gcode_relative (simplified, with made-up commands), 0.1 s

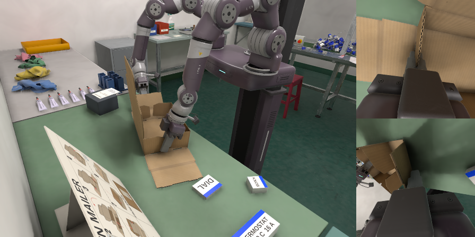R 432 -157 32, 3 66 -75, -6 -75 -66, 0. L 460 204 19, 37 -3 -93, -8 -100 0, 7. Base. Camera 678 839 545, -34 -79 -51, -92 38 2

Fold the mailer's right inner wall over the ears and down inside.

T1 G91 G1 X1.1 Y10.0 Z3.2 A0.0 B0.0 C0.0 S0.2
T2 G91 G1 X0.0 Y0.0 Z0.0 A0.0 B0.0 C0.0 S4.1
